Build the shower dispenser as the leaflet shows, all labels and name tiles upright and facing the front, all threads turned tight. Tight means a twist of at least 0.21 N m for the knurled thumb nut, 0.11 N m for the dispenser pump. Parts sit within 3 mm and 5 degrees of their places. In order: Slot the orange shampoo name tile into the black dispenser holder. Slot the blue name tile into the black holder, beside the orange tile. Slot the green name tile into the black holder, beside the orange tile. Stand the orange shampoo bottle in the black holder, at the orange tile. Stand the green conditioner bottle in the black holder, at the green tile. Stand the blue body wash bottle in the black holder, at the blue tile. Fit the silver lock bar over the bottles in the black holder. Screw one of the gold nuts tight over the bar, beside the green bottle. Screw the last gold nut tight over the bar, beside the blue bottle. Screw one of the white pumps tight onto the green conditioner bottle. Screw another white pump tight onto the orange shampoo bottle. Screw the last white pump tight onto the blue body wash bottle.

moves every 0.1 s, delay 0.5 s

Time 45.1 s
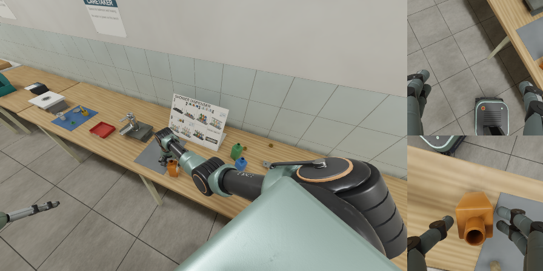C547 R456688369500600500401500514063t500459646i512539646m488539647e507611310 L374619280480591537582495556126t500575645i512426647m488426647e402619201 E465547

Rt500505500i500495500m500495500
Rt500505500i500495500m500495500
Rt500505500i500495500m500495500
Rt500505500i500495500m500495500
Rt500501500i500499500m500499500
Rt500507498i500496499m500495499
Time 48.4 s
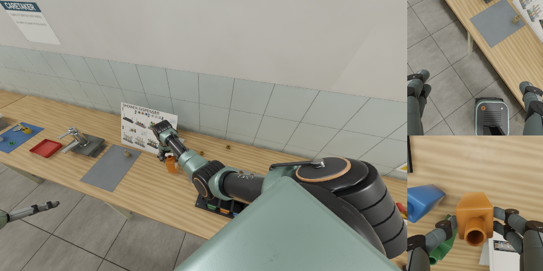C547 R454677368499600500401499514045t500469645i512531646m488531647e504613307 L373618280480591537582495556126t500575645i512426647m488426647e399619200 E465547

hold
hold
hold
hold
hold
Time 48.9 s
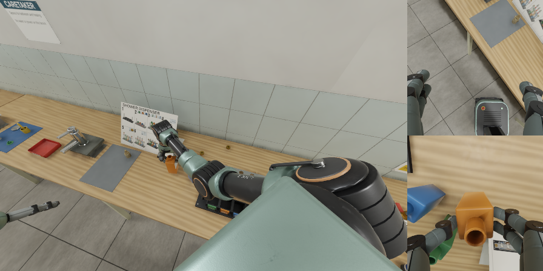C547 R456677369500600500401500514045t500469645i512531646m488531647e508613308 L375619280481591537582494556126t500575645i512426647m488426647e403619201 E465547

R510482500500508500500
R521464501500515500500
R526456500500519500500
R527454500500521500500
R528457498501521501500
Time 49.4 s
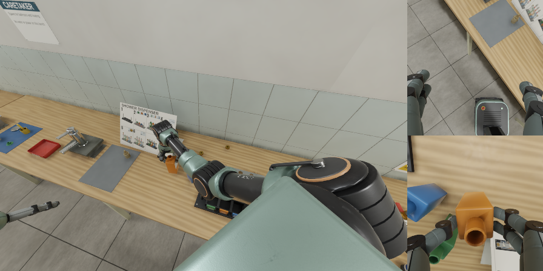C547 R456677369500600500401500514045t500469645i512531646m488531647e507613308 L374619280480591537582495556126t500575645i512426647m488426647e402619201 E465547

R529462495503520503500
R532473489507520506500
R535482484510519509500
R541489476509520510500
R545494472505521509500
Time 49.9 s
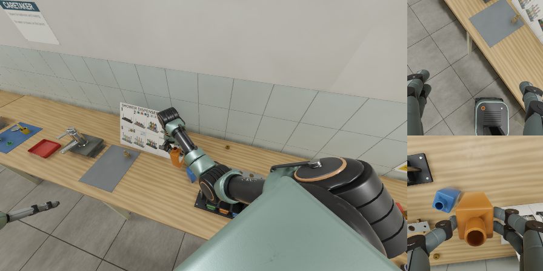C547 R469653369498600502414497550045t500469645i512531646m488531647e514618306 L374619280480591537582495556126t500575645i512426647m488426647e402619201 E465547

R546498470501521507500
R545499471498520506500
R545500471494520504500
R545500471491521502500
R544501471490521500500
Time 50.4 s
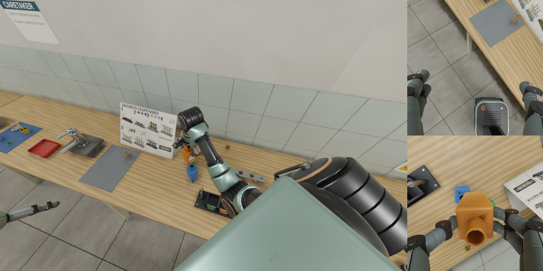C547 R490646358486597518441477577045t500469645i512531646m488531647e536630295 L374619280480591537583495556126t500575645i512426647m488426647e402619201 E465547

R541503471490521498500
R537513469489523494500
R529524468489524491500
R520534468493524493500
R513539471498522497500
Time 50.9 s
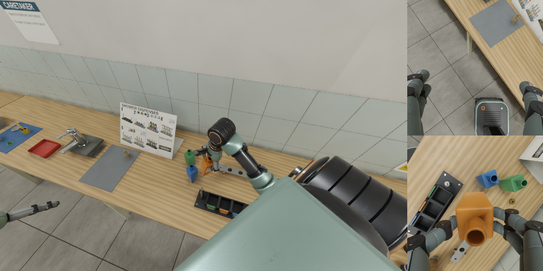C547 R511646343487598513471484594045t500469645i512531646m488531647e575626293 L374619280480591537583495556126t500575645i512426647m488426647e402619201 E465547

R511539473500520499500
R509534476500517500500
R506521485500510501500
R502507495500504500500
hold
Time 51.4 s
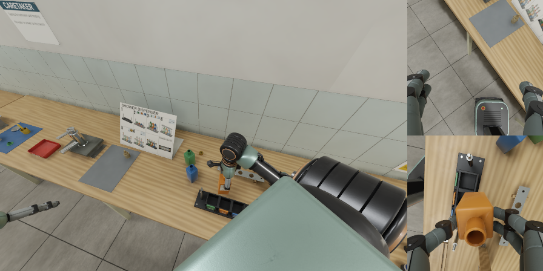C547 R526663325500600501517499598045t500469645i512531646m488531647e588622280 L374619280480591537582495556126t500575645i512426647m488426647e402619202 E465547

hold
R501504500
R501508499
R501509499
R501510500
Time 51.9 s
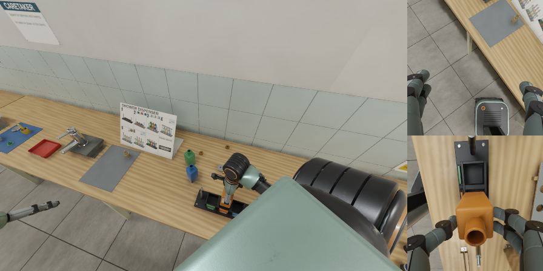C547 R528671320501600501530499595045t500469645i512531646m488531647e587623268 L374619280480591537582495556126t500575645i512426647m488426647e401619202 E465547

R500512500
R500515500
R501516499
R501516499
R501513499
